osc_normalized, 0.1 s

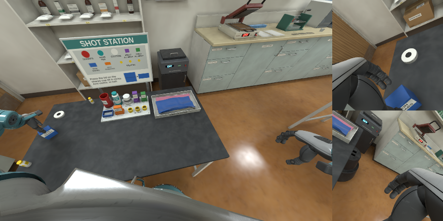R 356 -377 203, 0 0 -100, 100 -1 0, 62, tips 15 8 124, 21 86 125, 4 85 125. L 271 746 83, 0 0 -100, -41 -91 0, 51, tips 15 -15 125, 21 -80 125, 5 -81 125. Base. Camera 125 17 609, 61 14 -78, 22 -98 0

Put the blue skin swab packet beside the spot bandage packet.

[0.000, 0.000, 0.000, 0.000, 0.000, 0.000, -0.31, 0.000, 0.000, 0.000, 0.000, 0.000, 0.000, 0.000, 0.000, 0.000, -0.002, 0.001, -0.050, 0.000, 0.000, 0.000, 0.11, 0.000, -0.034, -0.006, 0.000, 0.030, -0.006, 0.000, 0.015, -0.006, 0.000, 0.000, 0.000]
